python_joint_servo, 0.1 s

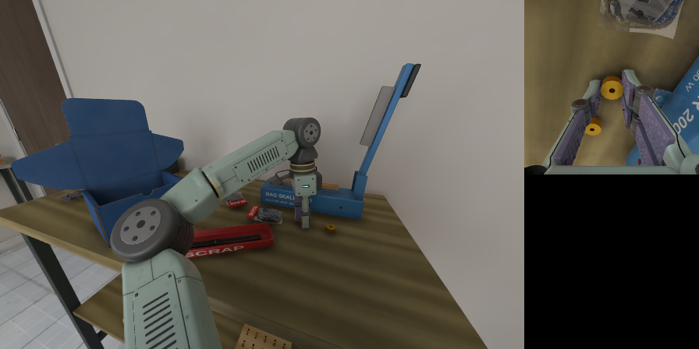R joints -50 113 66 91 61 106 -150, 692 -37 1093, 1 -11 -99, 99 13 0, 24. Torso joints 616. Base. Camera 248 15 1386, 93 15 -35, 16 -99 0
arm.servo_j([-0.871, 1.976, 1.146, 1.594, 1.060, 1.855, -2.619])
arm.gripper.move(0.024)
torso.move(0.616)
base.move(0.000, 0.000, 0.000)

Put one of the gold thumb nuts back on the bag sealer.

arm.servo_j([-0.873, 1.985, 1.140, 1.592, 1.060, 1.855, -2.625])
arm.gripper.move(0.016)
